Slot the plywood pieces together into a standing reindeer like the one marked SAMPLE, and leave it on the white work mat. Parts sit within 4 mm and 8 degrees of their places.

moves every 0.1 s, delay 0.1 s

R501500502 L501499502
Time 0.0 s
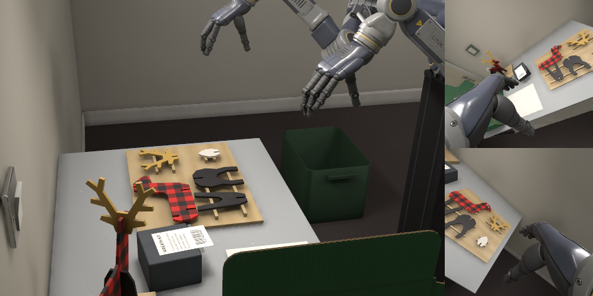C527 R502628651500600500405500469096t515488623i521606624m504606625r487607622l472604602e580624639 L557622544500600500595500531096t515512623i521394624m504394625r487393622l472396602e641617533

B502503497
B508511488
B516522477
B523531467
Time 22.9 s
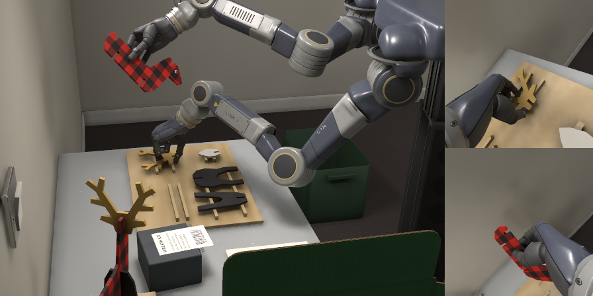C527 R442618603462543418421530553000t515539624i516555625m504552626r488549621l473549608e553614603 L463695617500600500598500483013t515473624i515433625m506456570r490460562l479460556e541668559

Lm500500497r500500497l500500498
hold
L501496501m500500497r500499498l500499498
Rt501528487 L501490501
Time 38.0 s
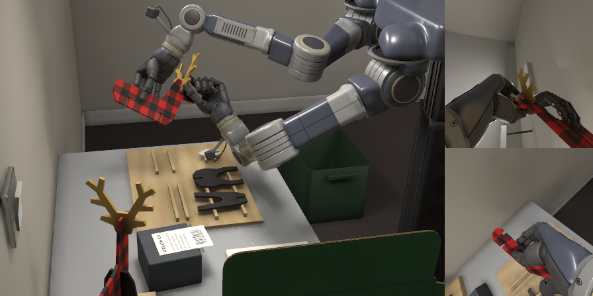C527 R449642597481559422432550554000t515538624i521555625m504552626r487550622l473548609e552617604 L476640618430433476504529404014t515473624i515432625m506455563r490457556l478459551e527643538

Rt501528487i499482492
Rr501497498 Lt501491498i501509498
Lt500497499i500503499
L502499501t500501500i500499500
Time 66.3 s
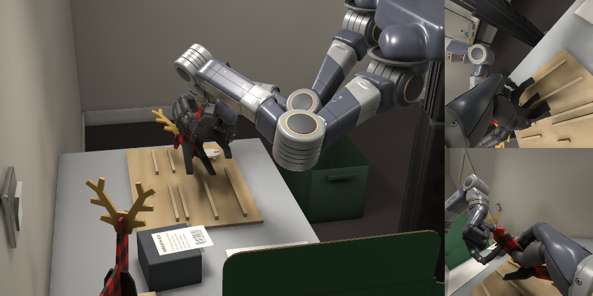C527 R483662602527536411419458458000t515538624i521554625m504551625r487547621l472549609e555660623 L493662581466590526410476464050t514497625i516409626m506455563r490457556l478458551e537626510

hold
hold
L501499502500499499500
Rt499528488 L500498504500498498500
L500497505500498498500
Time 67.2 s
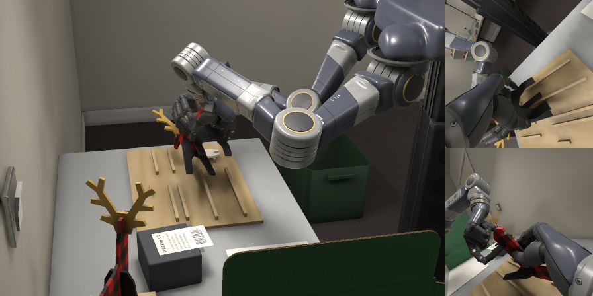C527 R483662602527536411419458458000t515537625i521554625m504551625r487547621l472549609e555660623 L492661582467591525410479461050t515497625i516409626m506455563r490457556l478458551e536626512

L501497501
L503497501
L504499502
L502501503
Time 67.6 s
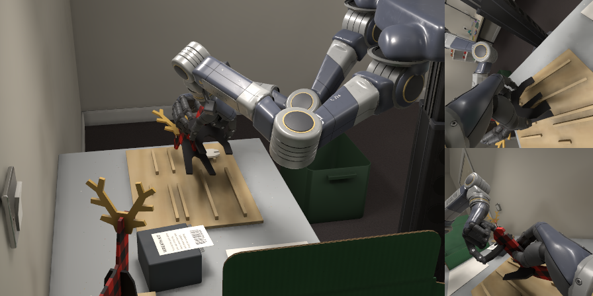C527 R483662602527536411419458458000t515537625i521554625m504551625r487547621l472549609e555660623 L493661582467591525410478461050t516497625i515409626m506455563r490457556l478458551e536626511

L500502502
L500500501
hold
L501498501
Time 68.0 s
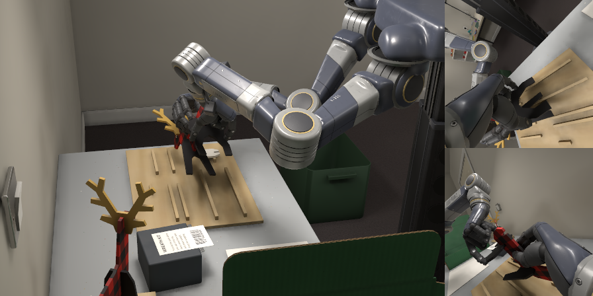C527 R483662602527536411419458458000t515537625i521554625m504551625r487547621l472549609e555660623 L492661583467591525410479461050t516497625i515409626m506455563r490457556l478458551e536626512

hold
hold
hold
L500499501499501500500
L498498502498502500500
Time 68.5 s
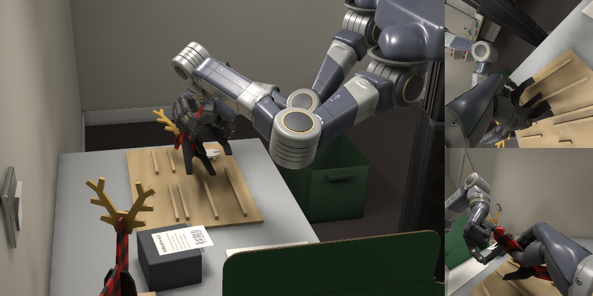C527 R483662602527536411419458458000t515537625i521554625m504551625r487547621l472549609e555660623 L492661583468591525410478462050t516497625i515409626m506455563r490457556l478458551e535626512

hold
Rt499528487i499482492r501497499 L500497503
L501497503
L502498503
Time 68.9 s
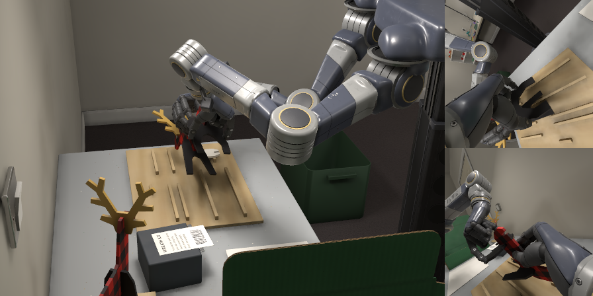C527 R483662602527536411419458458000t514538624i519554625m504551626r487548621l472549609e555660623 L491660583468592524410478464050t516497625i516409626m506455563r490457556l478458551e534625513

L502500503
L501500503
hold
hold
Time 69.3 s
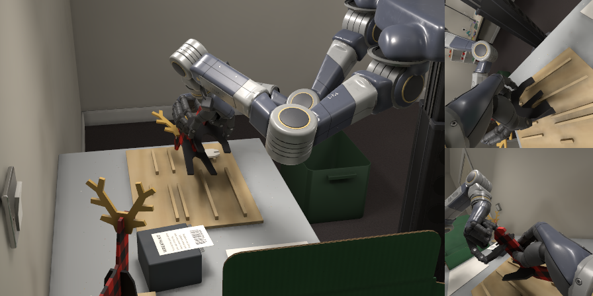C527 R483662602527536411419458458000t514538624i518554625m504551626r487548621l472549609e555660623 L491660584468592524410478463050t516497625i515409626m506455563r490457556l478458551e534625514

L501499501
Lt500474498
hold
L501499501
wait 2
L501498503
L500498505
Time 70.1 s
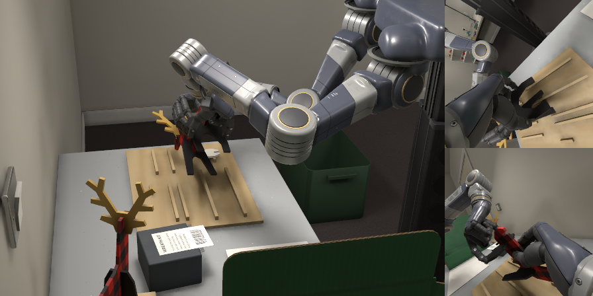C527 R483662602527536411419458458000t514538624i518554625m504551626r487548621l472549609e555660623 L491660584468592524410478463050t516497625i515409626m506455563r490457556l478458551e533625514

L499497507499501500500e495495506
L499497508e494494507
L499497507e496496505
L500498505
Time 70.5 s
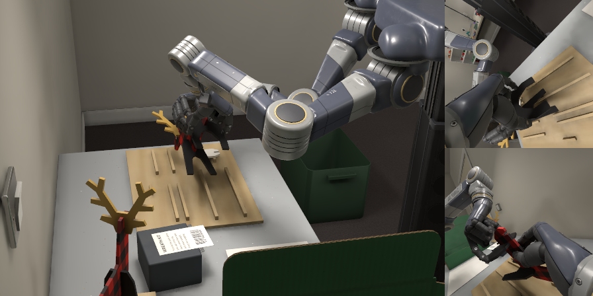C527 R483662602527536411419458458000t514538624i518554625m504551626r487548621l472549609e555660623 L490659587468592524409478464050t516497625i515409626m506455563r490457556l478458551e532623516

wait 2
Lt500476499i501524499
Lt500489500i500511500
Lt500501500i500499500
L501499501t500502500i500498500
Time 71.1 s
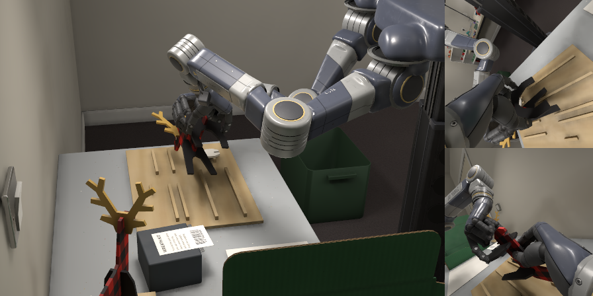C527 R483662602527536411419458458000t514538624i518554625m504551626r487548621l472549609e555660623 L490659588468592524409478464051t516498625i515408625m506455563r490457556l478458551e531622517

Lt499503500i500497500
Lt499503500i500497500
Lt500506500i500494500m500501504r500501502l500501501
Lt500505500i500496500m500501507r500502506l500500503
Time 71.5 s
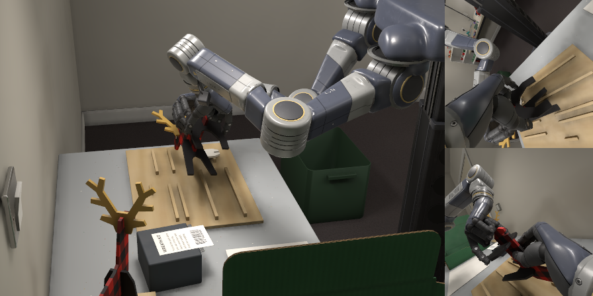C527 R483662602527536411419458458000t514538624i518554625m504551626r487548621l472549609e555660623 L490659588468592524409478464057t515501625i515404626m506455563r490457556l478458551e531622517

Lm500501507r500501504l500501504
Lt499501500m500500506r500502506
Ri501481491m501494497 Lm500500504r500501505l501502505
L502498501m500500503l501502503
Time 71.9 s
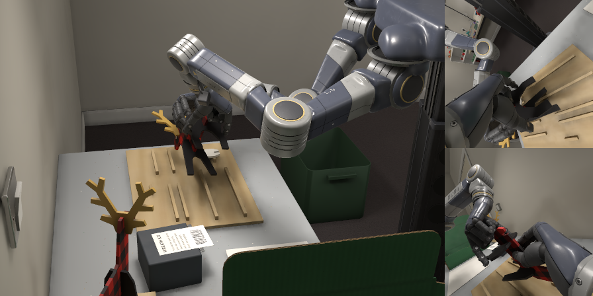C527 R483662602527536411419458458000t514538624i519554625m504551626r487548621l472549609e556660623 L490659588468592524409478464062t515506625i515401626m506457572r490460563l478460556e531622517

L502497500l501501503
Ri498484492r501497498 L503493499r500500502
L506488498l500500501
R501499501 L508482497500499500500
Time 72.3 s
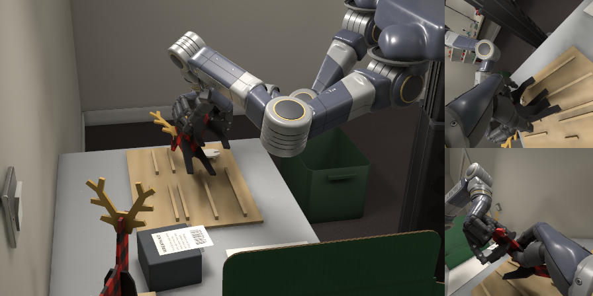C527 R483662602527536411419458458000t514537624i519554625m505552626r487548621l472549609e556660623 L491657587468592524409478464062t515506625i515401626m506457574r490459566l479461559e531622516

R500499501i502481491r500498499 L509478496
R497498503 L510480500500495499500
R493496505 L510485506500491498500e503492495
R489495508501500501500i498487494m500494497l502499499 L510493513500486498500
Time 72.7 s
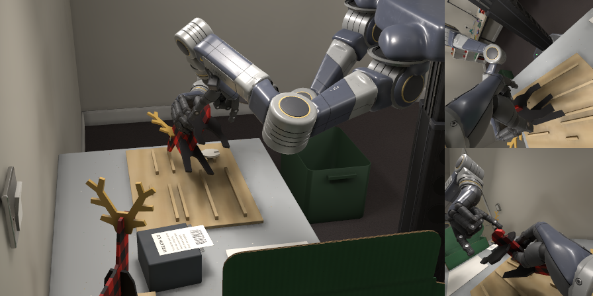C527 R481662603527536411419458458000t513536625i523552624m505552626r487550622l472549609e554659624 L495648587468592521412479457062t515506625i515401626m506457574r490459566l478461559e533618514

R484494510i497489495r501495498l502498499 L509501519500480497500
R481492512500501502500 L509506524501476497500
R480492513t502529487i498487494l500500501 L509509526501475497500e501503499
R480492512501501502500 L507512527501475496500
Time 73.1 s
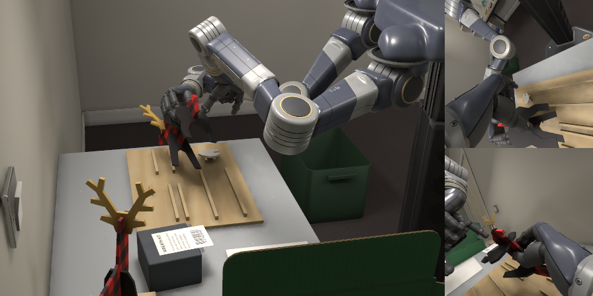C527 R472659608526538411420457458001t513537624i521553625m504552626r487549622l474548609e546655629 L498650596466594510431483430062t515506625i515401626m506457574r490459566l478461559e533619513

R480492511501501502500i498485493 L504515528501474495500
R481493512 L500519528502474493500
R482493512500501501500 L496524528503475492500e493509512
R482492511500501502500i501483492 L492529528503476491500e492509514
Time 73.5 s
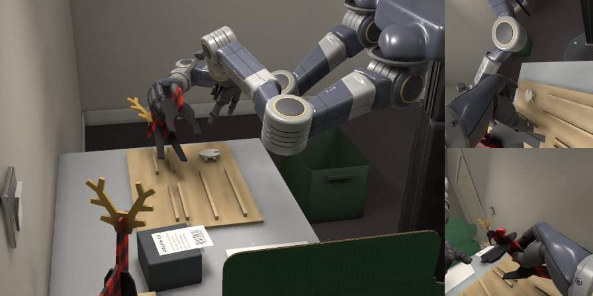C527 R463656613525539411421456459000t513537624i518554625m504552626r487549622l473548609e539650637 L498659608474597500462490408062t515506625i515401626m506457574r490459566l478461559e531621517

R483493510501501502500 L490532528503476491500
R484493510501501502500 L489533528503476491500
R484493510t503529487i503481491 L489533527503476490500
R485494509500501501500 L489530525503478491500
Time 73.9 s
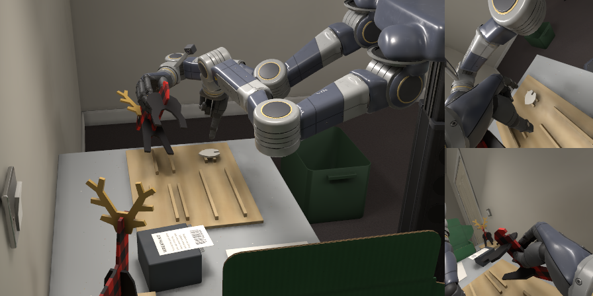C527 R456654616523540411421454459000t513537624i517553624m504552626r487548621l473548609e534646642 L494672619488599498492497400062t515506625i515401626m506457574r490459566l478461559e528626523

R487494508i502482491 L491526521503481493500e495511516
R491495505500500501500i500484493r501496498 L494520515502485495500e497507511
R495496503 L496513510502490496500e498506509
R498497502501501501500t503529487i499486494 L498506505501495498500
